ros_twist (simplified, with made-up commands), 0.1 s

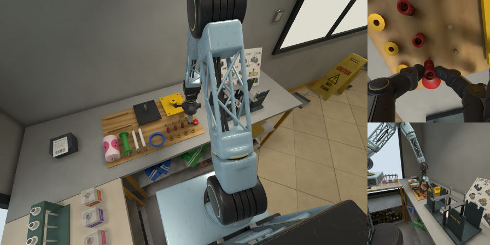R 600 -69 73, 0 0 -100, 95 -33 0, 13, tips 0 -18 175, 30 108 170, 0 18 178, -30 100 174. Base. Head -19 53. Camera 11 179 888, 57 -20 -80, -33 -94 0

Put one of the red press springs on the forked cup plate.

twist: {linear: {x: 0.022, y: -0.081, z: 0.196}, angular: {x: 0.00, y: 0.00, z: 0.09}}
gripper: {position: 0.000}
thumb: {thumb_x: 0.000, thumb_y: 0.000, thumb_z: 0.000}
index: {index_x: 0.000, index_y: 0.000, index_z: 0.000}
middle: {middle_x: 0.000, middle_y: 0.000, middle_z: 0.000}
ring: {ring_x: 0.000, ring_y: 0.000, ring_z: 0.000}
cmd_vel: {linear: {x: 0.000, y: 0.000}, angular: {z: 0.00}}
head: {pan: 0.00, tilt: 0.00}
